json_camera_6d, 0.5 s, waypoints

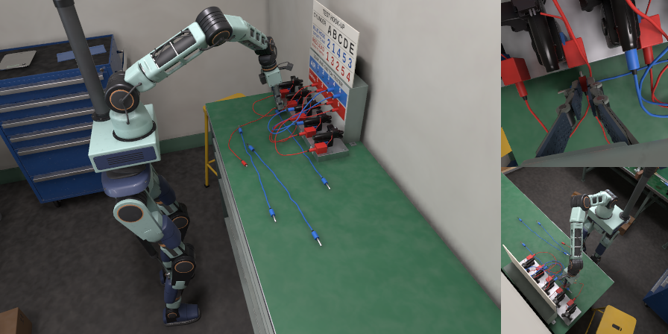R 128 -278 1653, 27 71 65, 24 61 -76, 11. Base. Camera 1772, -6 -77 -64
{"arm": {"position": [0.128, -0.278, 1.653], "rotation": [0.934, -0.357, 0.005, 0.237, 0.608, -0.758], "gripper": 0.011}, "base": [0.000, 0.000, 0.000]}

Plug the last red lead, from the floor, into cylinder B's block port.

{"arm": {"position": [0.147, -0.283, 1.654], "rotation": [0.931, -0.364, 0.001, 0.239, 0.609, -0.757], "gripper": 0.000}, "base": [0.000, 0.000, 0.000]}
